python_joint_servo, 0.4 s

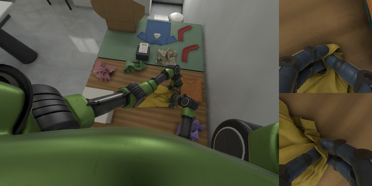R joints 9 -25 117 32 -66 125, 352 -210 27, 0 0 -100, -76 -65 0, 0, tips 0 -13 144, 12 1 145, -12 -1 146. L joints -40 35 44 41 -75 90, 485 -210 20, 0 0 -100, -51 -86 0, 0, tips 0 6 145, 12 -4 146, -12 -5 146. Torso joints 672. Base. Camera 87 7 871, 35 5 -93, 15 -99 0
right.servo_j([0.153, -0.437, 2.038, 0.555, -1.157, 2.174])
right.gripper.move(0.000)
right.move_thumb(0.000, -0.013, 0.144)
right.move_index(0.012, 0.001, 0.145)
right.move_middle(-0.012, -0.001, 0.146)
left.servo_j([-0.700, 0.612, 0.762, 0.711, -1.312, 1.574])
left.gripper.move(0.000)
left.move_thumb(0.000, 0.006, 0.145)
left.move_index(0.012, -0.004, 0.146)
left.move_middle(-0.012, -0.005, 0.146)
torso.move(0.672)
base.move(0.000, 0.000, 0.000)

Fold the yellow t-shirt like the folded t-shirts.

right.move_thumb(0.000, 0.015, 0.127)
right.move_index(0.012, -0.019, 0.133)
right.move_middle(-0.012, -0.024, 0.132)
left.servo_j([-0.709, 0.620, 0.746, 0.712, -1.302, 1.575])
left.gripper.move(0.014)
left.move_thumb(0.000, 0.020, 0.145)
left.move_index(0.012, -0.019, 0.146)
left.move_middle(-0.012, -0.020, 0.146)
